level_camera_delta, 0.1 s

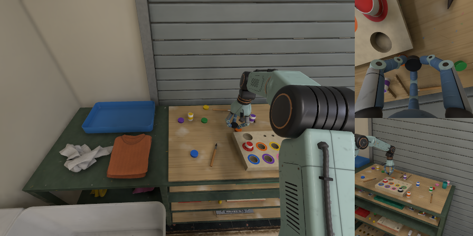R 299 546 532, -1 100 0, -70 -1 72, 32, tips 0 -25 146, 20 11 146, -21 12 146. Base. Camera 622, 0 69 73, 100 0 0

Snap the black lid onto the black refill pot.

R543495468499502499485t500509496i488493494m513492494 B500500500
